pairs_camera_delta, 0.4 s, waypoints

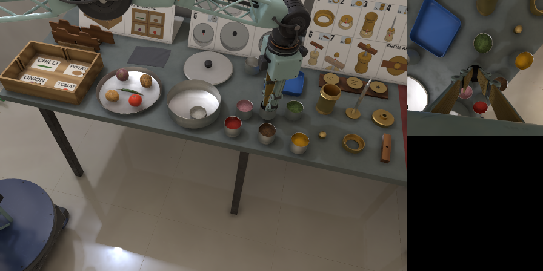R 222 -108 1194, -1 60 80, 20 78 -59, 30. Base. Camera 955, 1 -60 -80

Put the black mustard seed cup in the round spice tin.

position x=-33 y=-34 z=-46 grip=-2 | base forward=+0 left=+0 turn_left=+0.0
